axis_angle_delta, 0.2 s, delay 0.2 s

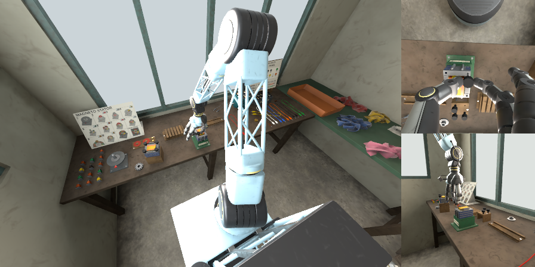R 617 -89 172, 0 1 -100, 6 100 1, 19, tips 0 -22 175, 30 95 176, 0 20 178, -30 97 176. Camera 11 171 925, 59 -27 -76, -42 -91 0

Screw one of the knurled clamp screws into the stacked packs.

position: 0.0 0.0 -1.0; gripper: 0.4; thumb: 0.0 0.9 -0.3; index: 0.0 0.0 0.0; middle: 0.0 -1.5 -0.5; ring: 0.0 0.0 0.0
